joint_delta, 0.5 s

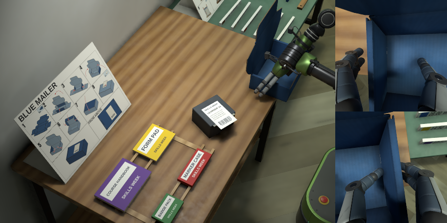R joints -14 -4 93 33 -60 83, 530 -84 28, 47 -8 -88, -1 -100 9, 25, tips 0 -25 144, 12 18 146, -12 18 146. L joints -9 0 92 29 -72 84, 532 124 31, 36 16 -92, -4 -98 -19, 119, tips 0 69 145, 12 -67 146, -12 -67 147. Torso joints 689. Base. Camera 160 1466 1444, 34 -55 -76, -85 -53 0

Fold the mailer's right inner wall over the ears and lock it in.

R503504495501499497488t500511497i500491498m500491498 L489503483466506509485t500485504i500500500m500500500 B500500500
